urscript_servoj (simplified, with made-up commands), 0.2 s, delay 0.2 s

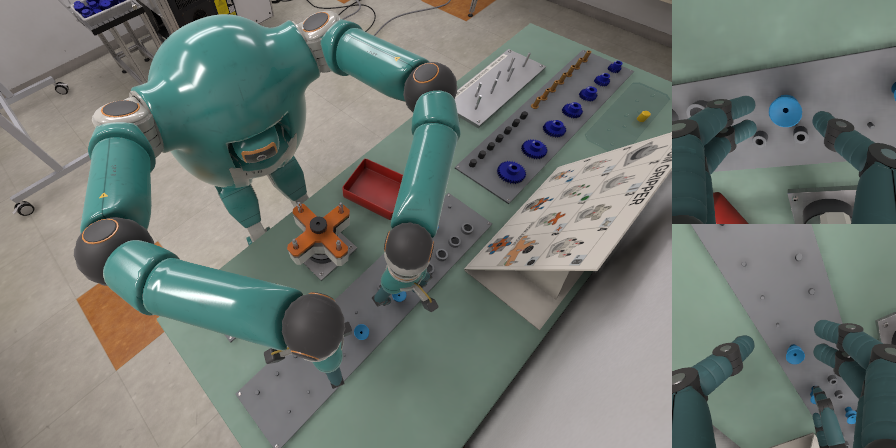R joints 124 47 -85 59 -73 94 54, 629 -138 129, -6 2 -100, -97 24 7, 51, tips 0 -35 145, 12 33 146, -12 34 147. L joints 125 37 -95 65 -75 82 -41, 611 57 54, 1 7 -100, -8 -99 -7, 49, tips 0 34 145, 12 -32 147, -12 -32 146. Torso joints 375. Base. Camera 745 -158 756, -43 25 -87, 57 82 -5
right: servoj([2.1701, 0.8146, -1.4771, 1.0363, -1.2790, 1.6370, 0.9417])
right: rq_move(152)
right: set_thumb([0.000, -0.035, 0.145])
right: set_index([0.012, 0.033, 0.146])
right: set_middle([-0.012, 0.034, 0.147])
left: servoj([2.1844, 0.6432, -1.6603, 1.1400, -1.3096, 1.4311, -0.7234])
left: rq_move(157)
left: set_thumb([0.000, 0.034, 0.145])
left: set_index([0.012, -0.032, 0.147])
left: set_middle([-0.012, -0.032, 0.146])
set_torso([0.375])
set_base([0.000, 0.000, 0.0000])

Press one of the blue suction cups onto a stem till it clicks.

right: servoj([2.1704, 0.8154, -1.4770, 1.0379, -1.2789, 1.6367, 0.9428])
right: rq_move(151)
right: set_thumb([0.000, -0.034, 0.145])
right: set_index([0.012, 0.034, 0.146])
left: servoj([2.1560, 0.6293, -1.6679, 1.1340, -1.3265, 1.4030, -0.7194])
left: rq_move(227)
left: set_thumb([0.000, 0.017, 0.145])
left: set_index([0.012, -0.017, 0.146])
left: set_middle([-0.012, -0.017, 0.146])
set_base([0.000, 0.000, -0.0001])
